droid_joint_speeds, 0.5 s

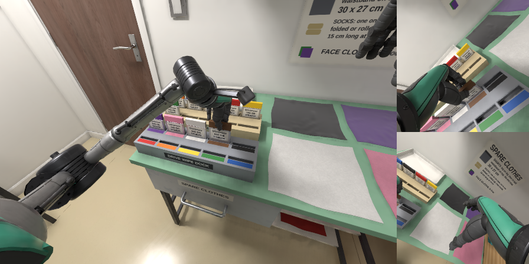R joints 105 41 -52 108 -111 110 -126, 511 -145 1129, 0 0 -100, 100 0 0, 96, tips 15 -12 123, 21 106 124, 4 106 125, -13 107 122, -28 104 102. L joints 63 37 -41 116 40 -92 40, 552 113 922, 5 0 -100, -98 19 -5, 3, tips 15 -35 124, 21 -54 126, 4 -52 125, -12 -50 121, -28 -50 110. Torso joints 179. Base. Head 20 30. Camera 176 31 1230, 69 30 -66, 33 -94 -7

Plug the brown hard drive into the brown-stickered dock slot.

[0.00, 0.00, 0.00, -0.01, 0.00, 0.00, -0.01, 0.00, 0.000, 0.000, 0.000, 0.000, 0.000, 0.000, 0.000, 0.000, 0.000, 0.000, 0.000, 0.000, 0.000, 0.000, 0.000, -0.04, 0.01, -0.02, -0.01, -0.04, 0.05, 0.00, 1.00, 0.000, 0.000, 0.000, 0.000, 0.000, 0.000, 0.000, 0.000, 0.000, 0.000, 0.000, 0.000, 0.000, 0.000, 0.000, 0.000, 0.000, 0.000, 0.000, 0.00, 0.00]
